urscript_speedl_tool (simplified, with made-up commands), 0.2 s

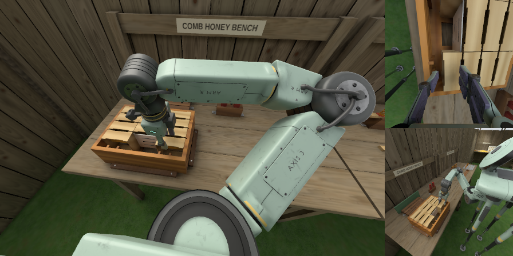R -92 365 271, 2 99 17, 14 -17 98, 45. Base. Head 8 49. Camera 519, 0 75 66, 100 0 0

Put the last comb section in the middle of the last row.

speedl(in_tool([-0.001, 0.005, -0.033, 0.00, 0.00, 0.00]), a=5)
rq_move(159)
set_base([0.000, 0.000, 0.00])
set_head([0.00, 0.00])
